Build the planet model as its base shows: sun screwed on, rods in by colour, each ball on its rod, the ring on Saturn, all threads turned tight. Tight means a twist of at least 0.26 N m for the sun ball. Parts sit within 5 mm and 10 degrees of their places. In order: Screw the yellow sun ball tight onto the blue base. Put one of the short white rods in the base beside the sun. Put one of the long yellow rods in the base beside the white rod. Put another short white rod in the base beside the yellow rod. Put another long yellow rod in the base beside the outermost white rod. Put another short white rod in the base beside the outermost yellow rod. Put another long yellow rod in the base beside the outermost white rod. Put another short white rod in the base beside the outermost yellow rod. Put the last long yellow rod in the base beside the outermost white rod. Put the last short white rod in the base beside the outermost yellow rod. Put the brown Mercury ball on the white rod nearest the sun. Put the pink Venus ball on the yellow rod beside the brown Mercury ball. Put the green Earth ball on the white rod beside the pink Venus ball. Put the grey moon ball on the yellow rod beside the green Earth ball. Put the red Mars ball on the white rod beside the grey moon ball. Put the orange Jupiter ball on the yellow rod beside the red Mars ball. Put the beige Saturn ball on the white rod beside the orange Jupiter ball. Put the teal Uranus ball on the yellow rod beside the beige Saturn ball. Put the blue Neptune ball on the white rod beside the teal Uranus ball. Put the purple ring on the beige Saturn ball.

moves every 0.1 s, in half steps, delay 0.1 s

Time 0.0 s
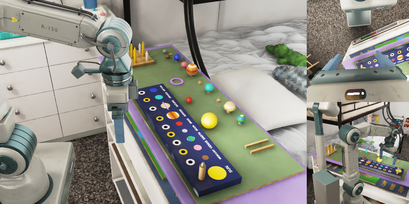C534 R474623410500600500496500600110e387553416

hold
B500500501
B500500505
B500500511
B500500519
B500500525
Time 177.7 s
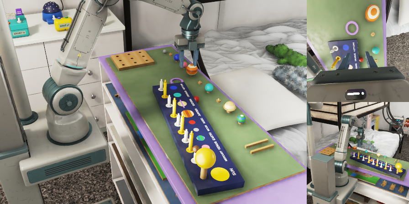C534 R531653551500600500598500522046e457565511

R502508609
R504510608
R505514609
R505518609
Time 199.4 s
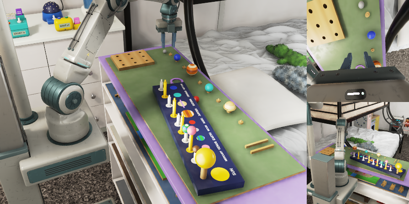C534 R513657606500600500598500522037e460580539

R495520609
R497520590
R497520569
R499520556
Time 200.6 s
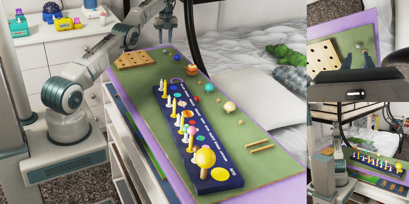C534 R511667639500600500598500522037e466628567

hold
hold
R499508503e499512503
R499516506e501526504
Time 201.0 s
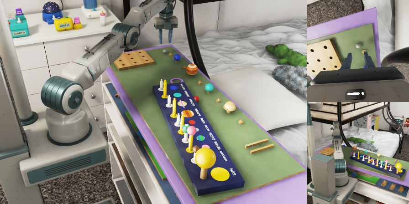C534 R511667640500600500598500522037e466628567

R499534510e497510502
R497548514e494496499
R498554511e496510501
R501552509e501534504
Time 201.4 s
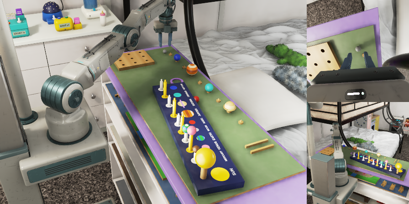C534 R510673641500600500598500522037e465630567

R502540506e499520503
R499524503e500490500
R500510500e499482496
hold
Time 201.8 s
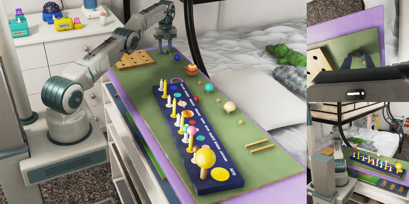C534 R510682643500600500598500522037e465633568

hold
hold
R499498498500500500463
hold
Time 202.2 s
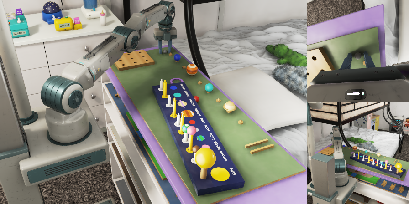C534 R511682643500600500598500522037e465632568

hold
hold
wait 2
R500488500
R501476497
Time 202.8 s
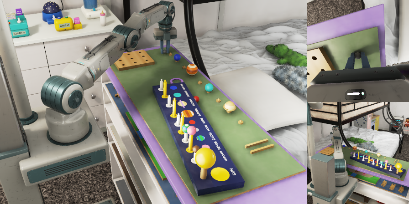C534 R511682643500600500598500522019e465631568

R500466486
R501458473
R501452458
R504456440
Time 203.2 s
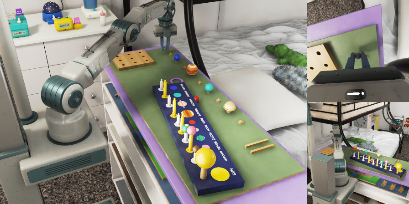C534 R511676640500600500598500522019e465621565

R503456421
R503456402
R503464392
R504472390
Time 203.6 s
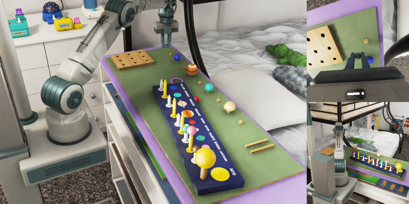C534 R511668628500600500598500522019e463596552

R505474389
R504476387
R504478387
R504480387
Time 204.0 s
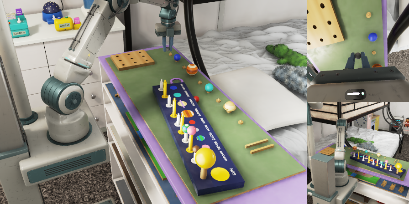C534 R513661602500600500598500522019e460578536

R505480389
R507480387
R505480389
R504480387
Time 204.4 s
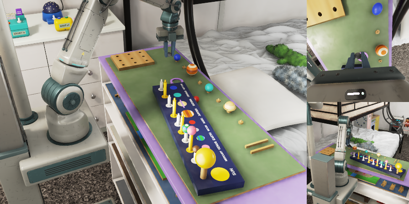C534 R513658581500600500598500522019e454567522

R505478389
R507478387
R505480389
R505480389
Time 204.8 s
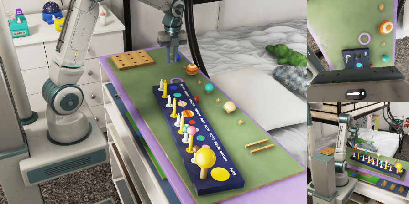C534 R515653555500600500598500522019e448560509

R505480389
R507480387
R506480386
R507478387
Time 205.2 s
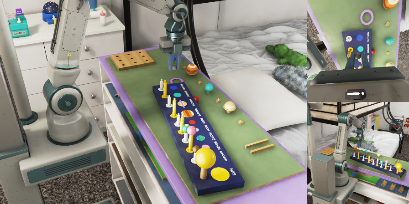C534 R516649531500600500598500522019e441557499

R505478389
R505480389
R505484389500500500500
R507486387
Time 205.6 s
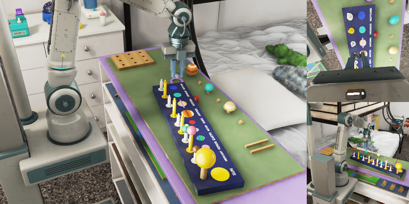C534 R517644508500600500598500522019e436555493

R507490387
R507498387
R505508389
R504526408
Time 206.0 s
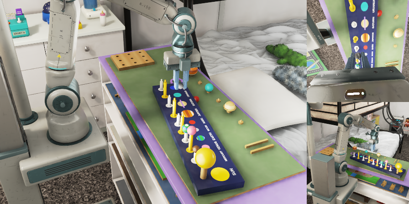C534 R518642487500600501598500522019e436554489

R503542436
R501544466
R501536487
R499520498
